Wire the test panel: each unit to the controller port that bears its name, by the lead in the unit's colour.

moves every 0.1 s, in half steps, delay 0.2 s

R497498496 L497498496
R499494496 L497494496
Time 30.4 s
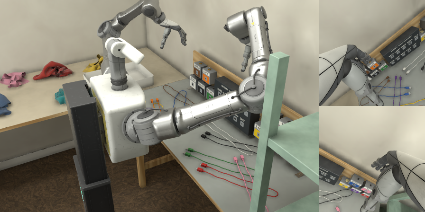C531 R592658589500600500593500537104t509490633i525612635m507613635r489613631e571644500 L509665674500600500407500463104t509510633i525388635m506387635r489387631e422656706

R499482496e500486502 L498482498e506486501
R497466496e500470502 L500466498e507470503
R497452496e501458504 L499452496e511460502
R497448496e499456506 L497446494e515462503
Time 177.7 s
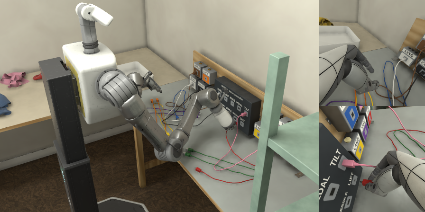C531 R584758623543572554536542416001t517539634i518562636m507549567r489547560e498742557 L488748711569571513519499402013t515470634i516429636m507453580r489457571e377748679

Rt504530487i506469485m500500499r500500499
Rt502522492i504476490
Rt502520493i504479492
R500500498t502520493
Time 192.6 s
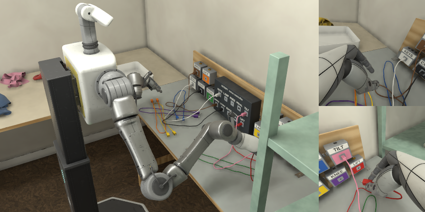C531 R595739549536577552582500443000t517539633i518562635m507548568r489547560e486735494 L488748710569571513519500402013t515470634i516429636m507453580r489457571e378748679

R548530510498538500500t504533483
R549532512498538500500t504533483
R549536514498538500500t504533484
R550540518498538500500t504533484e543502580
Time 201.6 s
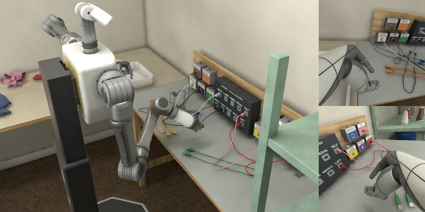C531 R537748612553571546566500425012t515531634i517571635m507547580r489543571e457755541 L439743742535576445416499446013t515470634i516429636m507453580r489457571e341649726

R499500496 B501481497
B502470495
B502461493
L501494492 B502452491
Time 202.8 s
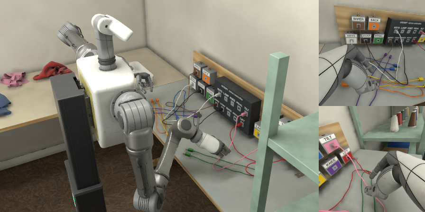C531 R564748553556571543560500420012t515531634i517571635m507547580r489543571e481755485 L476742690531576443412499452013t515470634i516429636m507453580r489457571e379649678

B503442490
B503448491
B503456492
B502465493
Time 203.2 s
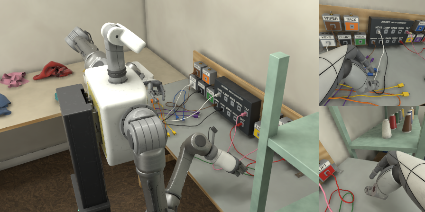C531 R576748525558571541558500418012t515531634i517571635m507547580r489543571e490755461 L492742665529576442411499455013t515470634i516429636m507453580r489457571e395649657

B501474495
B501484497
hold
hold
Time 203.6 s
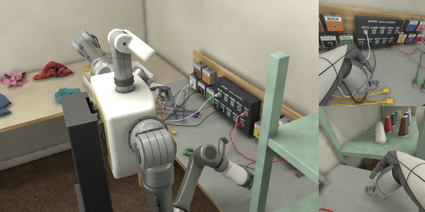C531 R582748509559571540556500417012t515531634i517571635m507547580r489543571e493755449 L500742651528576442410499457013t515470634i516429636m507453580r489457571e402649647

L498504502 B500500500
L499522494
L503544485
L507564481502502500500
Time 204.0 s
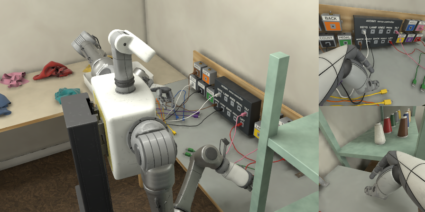C531 R582748510559571539556499417012t515531634i517571635m507547580r489543571e494755449 L500744651528576441410499457013t515470634i516429636m507453580r489457571e402651647

L510578476502504500500
L514582465502506500500
L515576461502506500500
L513562461
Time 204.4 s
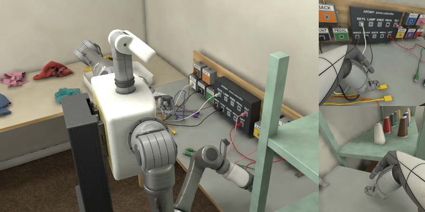C531 R582748509559571539556500417012t515531634i517571635m507547580r489543571e494755449 L502759646527576441409500459013t515470634i516429636m507453580r489457571e404667648

L511550468
L507538481
L503526491
L499512496
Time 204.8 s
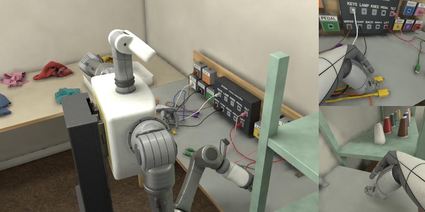C531 R582748509559571539556500417012t515531634i517571635m507547580r489543571e494755449 L505772639525576441408500461013t515470634i516429636m507453580r489457571e405679647

L497502496500502500500
hold
Lt500501501
Li500502500
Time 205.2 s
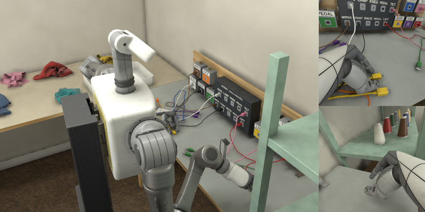C531 R582748509559571539556500417012t515531634i517571635m507547580r489543571e494755449 L505775638525576440408500462011t515469634i516429636m507453580r489457571e406680647

Lt501497501i501506500
Lt501496500
L500502498t501495500i501506500
Lt501494500i500505500
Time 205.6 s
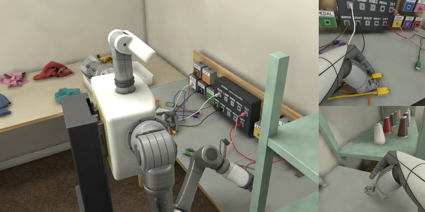C531 R582748509559571539556500417012t515531634i517571635m507547580r489543571e494755449 L505774639525576440408500462008t516467635i517434636m507453580r489457571e406680647

Li500505500
Lt500498500i500503500
Lt502484495i503515495m500500499r500500499
Lt503470487i505528486m500500496r500500497
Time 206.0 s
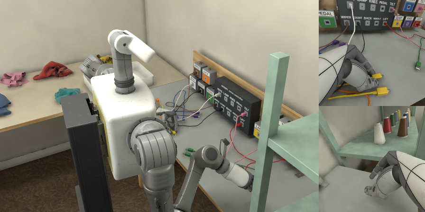C531 R582748509559571539556500417012t515531634i517571635m507547580r489543571e494755449 L505774639524576440408500462004t516465635i517438636m507453580r489457571e406680647

Lt505461480i508536478
L500498500t505462481m500500497r500500497
L497480509t505462481i507536479m500500497r500500497
L498456514502496500500t505462481m500500497r500500497
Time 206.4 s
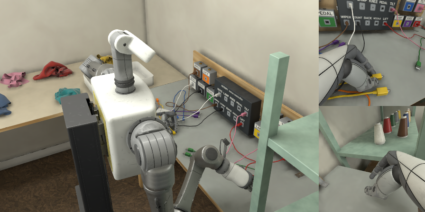C531 R582748509559571539556500417012t515531634i517571635m507547580r489543571e494755449 L506775639524576440408500462000t516463634i518439635m507453576r489457568e406680647

L507428517502486500500t503469487i506530485m500500497r500499497
L519414515500474500500t502476491i504523490m500500497r500499497
L530414509500466500500t502480493i504520492m500500497r500499497
L535422504500462500500t502476491i503524489m500500497r500499497
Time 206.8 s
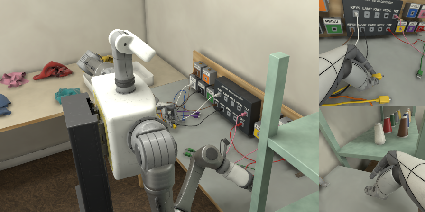C531 R582748509559571539556500417012t515531634i517571635m507547580r489543571e494755449 L508762643530577443412500453001t516463634i518439636m507452572r489456564e402672646

L539432501500462500500t503472489i502528486m500500497
L541442501502460498500t504469487i501531484m500499498r500499498
L542450499502460498500t505466484i503534481r500498499e488566476
L542456499500460500500t506462481i507537478m500499499e505564485
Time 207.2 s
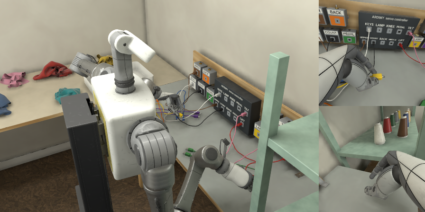C531 R582748509559571539556500417012t515531634i517571635m507547580r489543571e494755449 L517747644545577454429500430001t516463634i519439636m507452568r489455561e394677641

L542464499500460500500t505462482i507537479e518570489
L542470499502462500500t505462482
L544474498502462500500t506462482
L545480500500460500500t505463481
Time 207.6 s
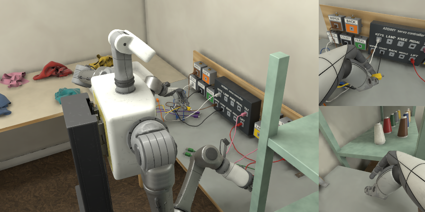C531 R582748509559571539556500417012t515531634i517571635m507547580r489543571e494755449 L526739646556577469452500412001t516462634i518439636m507451567r489453560e398691638

L545484500500460500500t505463481
L545488502502462500500t505463481
L545490502502462500500t505463482e589566498
L547494504500460502500t505464482e599560499
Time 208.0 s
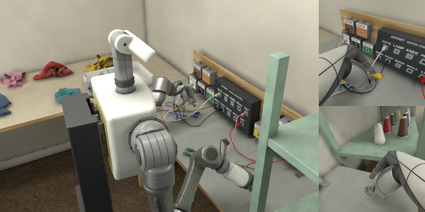C531 R582748509559571539556500417012t515531634i517571635m507547580r489543571e494755449 L536736647563577487480500402001t517462634i518439636m507451567r489453560e412708637

L548496506500460502500t505463482i508538478e606558491
L548500506500460502500t505463482e607554485
L550502507502462502500t505463482e608548481
L550504509502462502500t505463482e610540479
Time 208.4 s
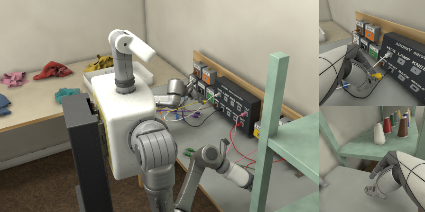C531 R582748509559571539556500417012t515531634i517571635m507547580r489543571e494755449 L546735650564577505509499400001t517462634i517439636m507451567r489453560e433721635

L553506511500460500500t505463482e612532476
L555508513500462500500t505463482e609524475
L555510515500466502500t505463482e603514474
L553510515500472502500t505463482e590506478
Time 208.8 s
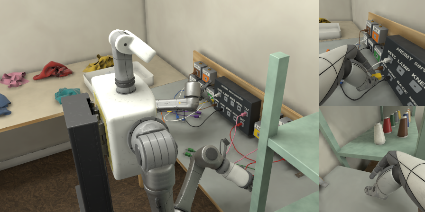C531 R582748509559571539556500417012t515531634i517571635m507547580r489543571e493755449 L558737653559577523537500407001t517462634i517439636m507451567r489453560e456728630

L546508516502484500500t505463482
L535508514t505463482
L518504509500498500500t505463482
Lt504466484i507535481
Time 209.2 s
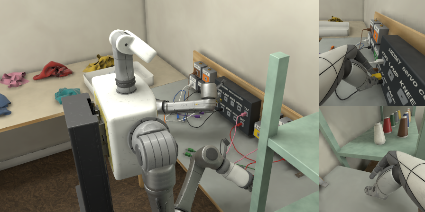C531 R582748509559571539556500417012t515531634i517571635m507547580r489543571e493755449 L568740658555577531549500413001t517462634i517439636m507451567r489453560e470728627

Lt504470487i507532484
Lt503477492i505525489m500500499r500500499
Lt502483494i504519492
Lt502483494
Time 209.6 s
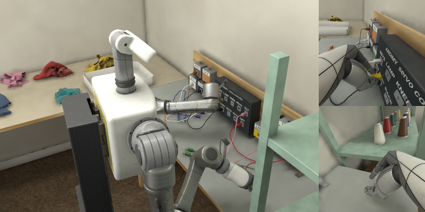C531 R582748509559571539556500417012t515531634i517571635m507547580r489543571e493755449 L569740658555578531549500413001t516462634i517439636m507451567r489453560e471728627

Lt502482494i503519492
Lt502482494m500500501r500500501
hold
hold
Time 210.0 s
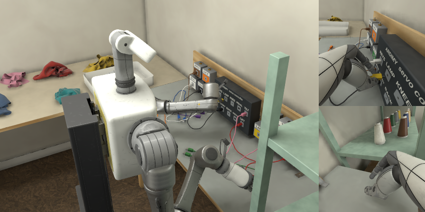C531 R582748509559571539556500417012t515531634i517571635m507547580r489543571e493755449 L569740658555578531549500413002t516463634i519439636m507451567r489453559e471728627

L504496497497488496500
L508496497497478494500
L510496498497482496500t503479493i502520492
L508496501t503481494i502519493
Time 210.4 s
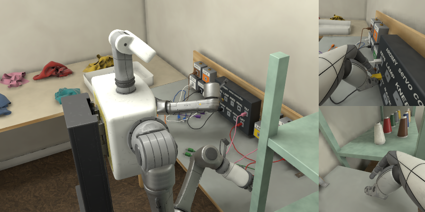C531 R582748509559571539556500417012t515531634i517571635m507547580r489543571e493755449 L569740658554577534556498417002t516463634i519439636m507451567r489453560e474729625

L504496501t503481494i503518493
L502496502t503482494
L504498501i504519492
L506498501
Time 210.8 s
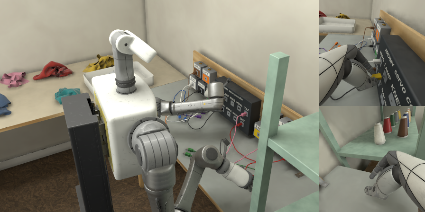C531 R582748509559571539556500417012t515531634i517571635m507547580r489543571e493755449 L571740659553577535559497419002t516463634i517439636m507451567r489453560e477729624

Lt503480493i503521491
Lt504476491i502525489
Lt504472488i504528486
Lt505469486i507531484
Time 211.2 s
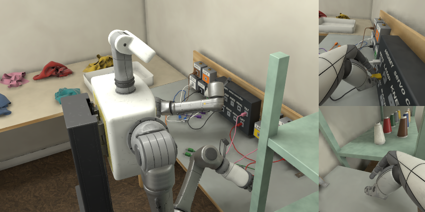C531 R582748509559571539556500417012t515531634i517571635m507547580r489543571e493755449 L571740659553577535559497419002t516463634i517439636m507451567r489453560e477729624

Lt506464483i508536480
L493498493t505463482i508538478e493498505
L479498485t505463482
L478498488t506464483i508536480
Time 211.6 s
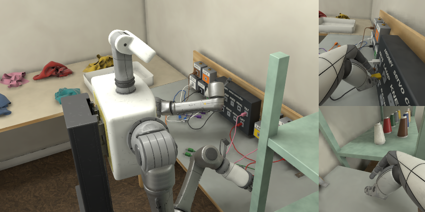C531 R582748509559571539556500417012t515531634i517571635m507547580r489543571e494755449 L571740659553577535558497419001t516462634i517439636m507451567r489453560e477729624

Lt504472488i506529485m500500499r500500499
L495496497t503480493i504522491
Lt503483494i504519492
Lt503482494
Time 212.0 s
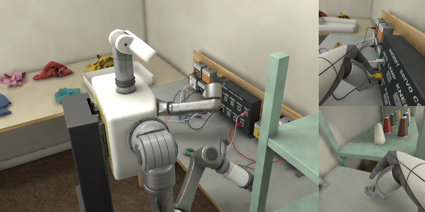C531 R582748509559571539556500417012t515531634i517571635m507547580r489543571e493755449 L568740657553577535558497419001t516463634i517439636m507451567r489453560e474729624

L504496501504508501500t503482494i503519492m500500501
L511496506507518503500
L511496506507516503500
L509496503
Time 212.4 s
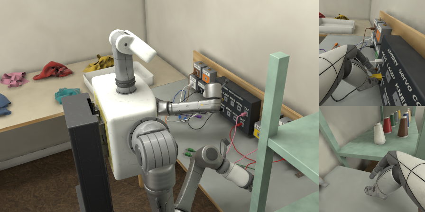C531 R582748509559571539556500417012t515531634i517571635m507547580r489543571e493755449 L569740658555577534553500415002t516463634i519439636m507451567r489453559e473728626

L506496499
L506496499
L502498500
L500500500
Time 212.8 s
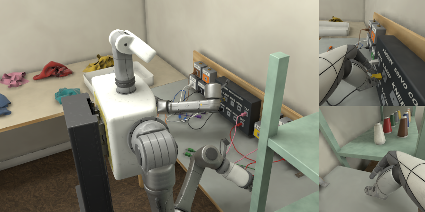C531 R582748509559571539556500417012t515531634i517571635m507547580r489543571e493755449 L571739659555576533551501414002t516463634i519439636m507451568r489453559e474728626

L502500500
L506496501
Lt505478492i503522491r500500501
Lt505474490i504526488
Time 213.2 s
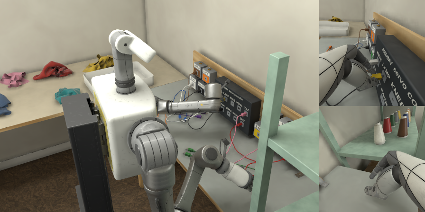C531 R582748509559571539556500417012t515531634i517571635m507547580r489543571e493755449 L572740659555576533551501414002t516463634i519439636m507451568r489453559e474728626

Lt506470487i506529486
Lt506467485i507532483
L500498500500500500500t507462481i508537479
L504500499t507461481i509538478
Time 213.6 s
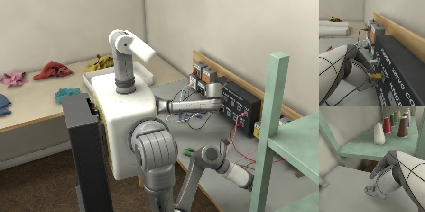C531 R582748509559571539556500417012t515531634i517571635m507547580r489543571e493755449 L572739659555576533551501414001t516463634i517439636m507451568r489453560e474728626

L508502499t507461481
L510502500t506462481
L509502503t506462480
L508502501t506462481i508539477
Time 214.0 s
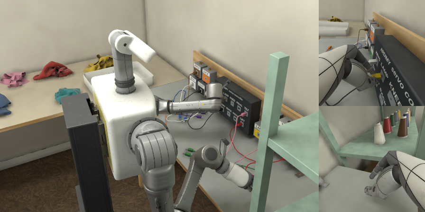C531 R582748509559571539556500417012t515531634i517571635m507547580r489543571e493755449 L572740659555577533551501414001t516462634i517439636m507451568r489453560e475728626

L510500498t506462481
L510500500t506463481
L513498502t506463481i508539477
L513500502t506463481
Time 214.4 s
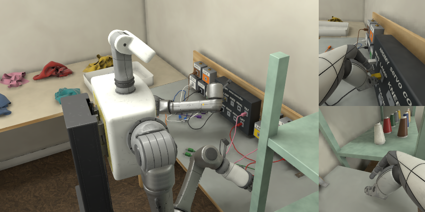C531 R582748509559571539556500417012t515531634i517571635m507547580r489543571e494755449 L573740660555577534551501414001t517462634i517439636m507451568r489453560e476727626

L511502502t506463481
L504500501t506463481e501494506
L495498497t506463481
L493498497t506463481
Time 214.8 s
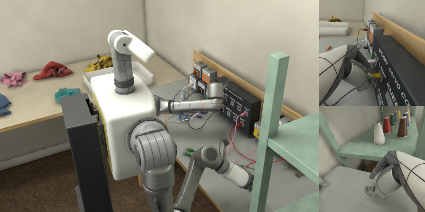C531 R582748509559571539556500417012t515531634i517571635m507547580r489543571e494755449 L573739660555577533551501414001t517462634i517439636m507451568r489453560e476727626

L495498497t506463481
Lt506463481
Lt505468485i507534481
Lt504475490i505527487
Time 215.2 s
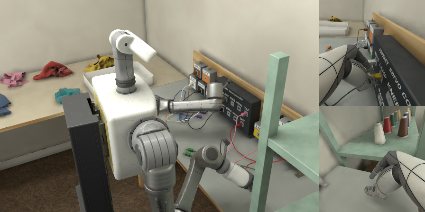C531 R582748509559571539556500417012t515531634i517571635m507547580r489543571e493755449 L573739660555576533551501414001t517462634i518439636m507451568r489453560e475727627

Lt502489497i502512496
L499498496t500499500i500499500
L500498498t500500499
hold
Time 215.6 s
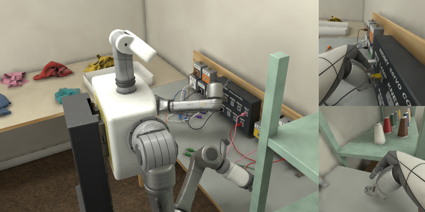C531 R582748509559571539556500417012t515531634i517571635m507547580r489543571e493755449 L573739660555576533551501414003t516463634i518438636m507451568r489453560e475727627

Lt500500499i500500499
L497496496t500501500i500498500
L482484489t499505500i499494500m500500502r500501502
L462468482t499507500i499492499m500502504r500503506
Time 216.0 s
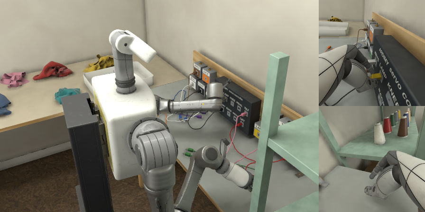C531 R582748509559571539556500417012t515531634i517571635m507547580r489543571e493755449 L573739660555577533551501414005t516465634i517436636m507451568r489453560e475727627

L448464479500512500500t499504500i499495499m499502508r500503507
L439468478500526500500m499501504r500502507e422492528
L436476481500534500500i500500501m500500502r500501505e404486533
L438484483500536500500m500500502e398482530
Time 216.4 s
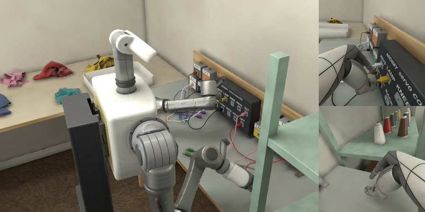C531 R582748509559571539556500417012t515531634i517571635m507547580r489543571e493755449 L563733656558577528543501410013t515470634i516429635m507453574r489456568e464727630

L440492484500538500500i500501500e393476527
L443494488500538500500m500500502r500500501e390468523
L443496490498538500500m500500502e390460519
L441498490498536500500m500500502e389454514
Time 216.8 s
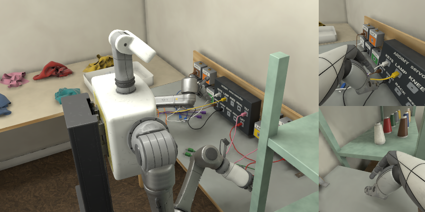C531 R582748509559571539556500417012t515531634i517571635m507547580r489543571e494755449 L551731652563577511516501401013t515470634i517429635m507453576r489457571e441722636

L441500490500536500500m500500502e388448510
L444502492500538500500m500500502e392440507
L444506494500538500500m500500502e397436502
L444506494500536498500m500499502e404432497
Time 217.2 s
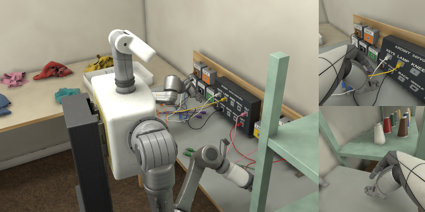C531 R582748509559571539556500417012t515531634i517571635m507547580r489543571e493755449 L539732650563577493489500401013t515470634i517429635m507454578r489457571e417711638

L446508495500536498500
L446510495500538500500
L446514495500538500500
L449516497500536500500
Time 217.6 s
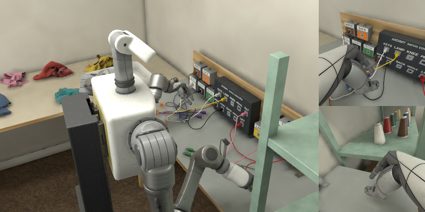C531 R582748509559571539556500417012t515531634i517571635m507547580r489543571e494755449 L527734648559577476462500408013t515470634i517429635m507453580r489457571e399695637

L449518497500536498500
L449522497498536498500
L451524497498538500500
L453524498500538500500
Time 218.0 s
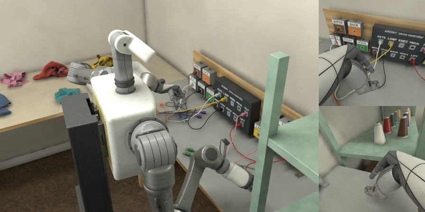C531 R582748509559571539556500417012t515531634i517571635m507547580r489543571e494755449 L515739647551577461438500421013t515470634i517429635m507453580r489457571e389679637

L455528498500536500500
L457534497500536500500
L457538497500538500500
L459540497500538500500
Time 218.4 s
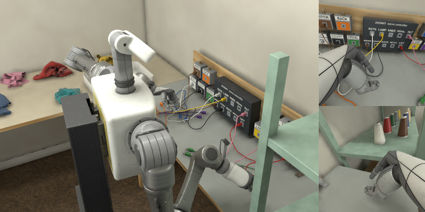C531 R582748509559571539556500417012t515531634i517571635m507547580r489543571e494755449 L505746647538577448419500441013t515470634i517429635m507453580r489457571e393662642

L461546499498536500500e554482531
L465550500500534500500
L473546499500528502500
L483540497500522502500
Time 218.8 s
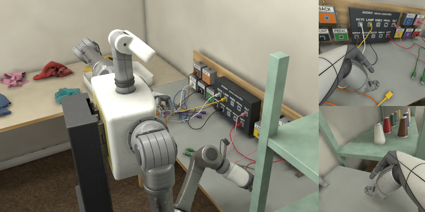C531 R582748509559571539556500417012t515531634i517571635m507547580r489543571e494755449 L497756647523577440406501465013t515470634i517429635m507453580r489457571e404658648

L491524495
L497508494500504500500
L497498496
hold
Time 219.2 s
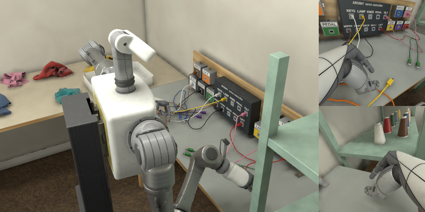C531 R582748509559571539556500417012t515531634i517571635m507547580r489543571e494755449 L494762646517577438403500474013t515470634i517429635m507453580r489457571e407661650

hold
L494498489500492500500
L486500476500484500500
L482504469500476500500
